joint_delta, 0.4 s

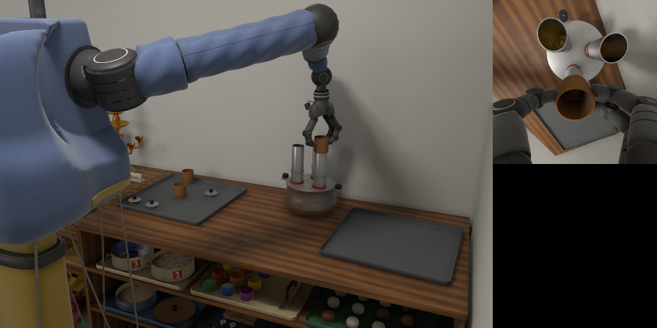R joints 109 44 -125 76 -74 16 149, 884 -509 293, 0 -4 -100, 87 -48 2, 48, tips 0 -37 162, 15 33 160, -15 33 161. Torso joints 816. Base. Camera -838 -1066 823, 84 43 -32, 46 -89 -1

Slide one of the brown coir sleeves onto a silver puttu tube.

R491499492500516498505485t500511496i500494499m500493498 T499 B500500500
